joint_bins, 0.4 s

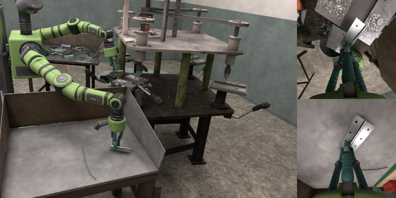R joints 51 64 -34 35 65 -88 -66, 408 -661 574, -1 1 -100, 49 -87 -1, 12. L joints 111 -5 -106 60 -68 71 -113, 554 -119 773, 20 -19 -96, 7 -98 21, 12. Torso joints 441. Camera 87 -1649 1276, 40 83 -40, 91 -39 9

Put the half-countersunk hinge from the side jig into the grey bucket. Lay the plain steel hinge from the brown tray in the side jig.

120 152 138 176 141 101 152 18 128 128 128 128 128 128 128 0 128
